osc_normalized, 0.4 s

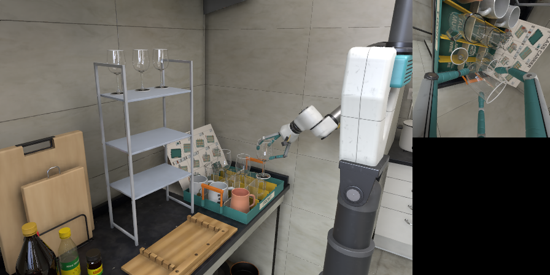R 490 -407 247, 70 -15 -70, 69 -14 71, 71, tips 0 -38 199, 38 22 199, -38 22 199. Base. Camera -143 823 746, 60 -74 -31, -77 -63 1

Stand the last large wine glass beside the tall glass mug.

[0.001, 0.001, -0.148, 0.000, 0.000, 0.000, 0.35, 0.000, 0.000, 0.000, 0.000, 0.000, 0.000, 0.000, 0.000, 0.000, 0.000, 0.000, 0.000]
